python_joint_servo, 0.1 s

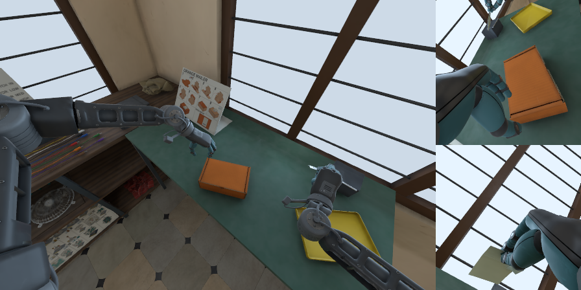R joints 67 47 -91 110 -28 -76 103, 654 -185 194, 83 -13 -55, 54 -10 84, 0, tips 15 40 124, 21 49 125, 4 52 124, -12 48 121. L joints -54 126 37 98 -44 41 129, 542 273 155, -3 6 -100, -43 90 7, 50, tips 15 -15 125, 21 -79 125, 4 -80 125, -12 -80 122. Torso joints 336. Base. Camera 229 35 676, 58 29 -76, 45 -89 0
right.servo_j([1.163, 0.815, -1.585, 1.914, -0.495, -1.321, 1.804])
right.gripper.move(0.000)
right.move_thumb(0.015, 0.040, 0.124)
right.move_index(0.021, 0.049, 0.125)
right.move_middle(0.004, 0.052, 0.124)
right.move_ring(-0.012, 0.048, 0.121)
left.servo_j([-0.946, 2.191, 0.653, 1.711, -0.772, 0.723, 2.246])
left.gripper.move(0.050)
left.move_thumb(0.015, -0.015, 0.125)
left.move_index(0.021, -0.079, 0.125)
left.move_middle(0.004, -0.080, 0.125)
left.move_ring(-0.012, -0.080, 0.122)
torso.move(0.336)
base.move(0.000, 0.000, 0.000)

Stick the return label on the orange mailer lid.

right.servo_j([1.145, 0.730, -1.602, 1.941, -0.536, -1.365, 1.776])
right.move_thumb(0.017, 0.052, 0.120)
right.move_index(0.021, 0.045, 0.123)
right.move_middle(0.004, 0.049, 0.122)
right.move_ring(-0.012, 0.047, 0.121)
left.servo_j([-0.945, 2.190, 0.653, 1.711, -0.771, 0.724, 2.246])
left.move_thumb(0.015, -0.014, 0.125)
left.move_index(0.021, -0.080, 0.125)
